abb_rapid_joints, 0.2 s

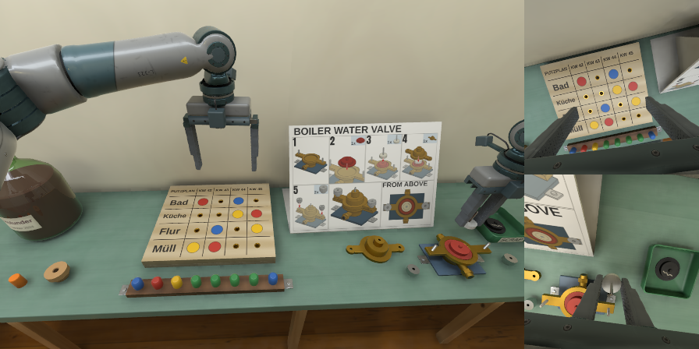R joints 103 67 -110 91 -85 82 18, 589 -526 71, 1 0 -100, 9 -100 0, 35. L joints 104 27 -91 93 -78 94 -114, 625 114 208, 0 0 -100, 0 -100 0, 128. Torso joints 588. Base. Camera 142 2 565, 78 4 -62, 4 -100 0
T_ROB_R: MoveAbsJ [103.2,67.2,-110.1,91.0,-85.3,81.6,17.6], vmax, fine, tool0;
T_ROB_R: g_MoveTo 34.8;
T_ROB_L: MoveAbsJ [103.8,27.4,-91.3,93.0,-77.6,94.4,-114.1], vmax, fine, tool0;
T_ROB_L: g_MoveTo 128.0;
Set_torso [587.7];
Set_base [0.0,0.0,0.0];

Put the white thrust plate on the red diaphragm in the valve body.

T_ROB_R: MoveAbsJ [108.1,70.2,-110.3,100.9,-84.7,85.6,24.4], vmax, fine, tool0;
T_ROB_R: g_MoveTo 24.9;
T_ROB_L: MoveAbsJ [103.9,27.4,-91.3,92.9,-77.6,94.4,-114.1], vmax, fine, tool0;
Set_base [0.1,0.0,0.0];
